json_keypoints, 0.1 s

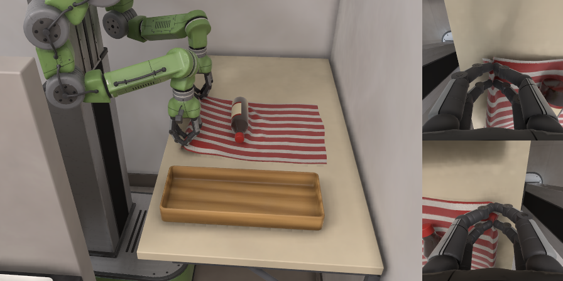R 245 -134 848, 0 0 -100, -100 -2 0, 0, tips 18 -2 146, 18 7 147, -18 8 146, -18 -7 146. L 246 136 846, 1 0 -100, 100 1 1, 0, tips 17 6 147, 18 -6 145, -18 -6 147, -18 8 147. Base. Camera 462 -1196 1655, -11 79 -60, 99 12 -1
{"right": {"points": [244.3, -134.2, 968.0, 254.8, -133.8, 848.1, 234.8, -134.1, 848.0], "thumb": [18.2, -1.9, 146.3], "index": [18.4, 7.0, 146.7], "middle": [-18.4, 7.7, 146.0], "ring": [-18.4, -7.2, 145.7]}, "left": {"points": [244.8, 136.4, 965.6, 255.6, 136.3, 845.7, 235.6, 136.1, 845.5], "thumb": [17.3, 6.0, 147.5], "index": [18.4, -6.4, 145.2], "middle": [-18.4, -6.0, 146.5], "ring": [-18.4, 7.6, 146.7]}, "base": [0.0, 0.0, 0.000]}

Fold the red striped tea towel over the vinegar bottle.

{"right": {"points": [248.7, -133.6, 989.9, 258.8, -133.5, 869.9, 238.8, -133.8, 869.9], "thumb": [18.3, 27.1, 126.0], "index": [18.4, -33.9, 116.1], "middle": [-18.4, -31.7, 117.3], "ring": [-18.4, 31.7, 117.4]}, "left": {"points": [249.1, 137.6, 986.5, 259.5, 137.7, 866.5, 239.5, 137.5, 866.4], "thumb": [18.1, -25.6, 126.3], "index": [18.4, 32.8, 116.9], "middle": [-18.4, 34.2, 115.7], "ring": [-18.4, -34.2, 115.4]}, "base": [0.0, -0.1, 0.000]}
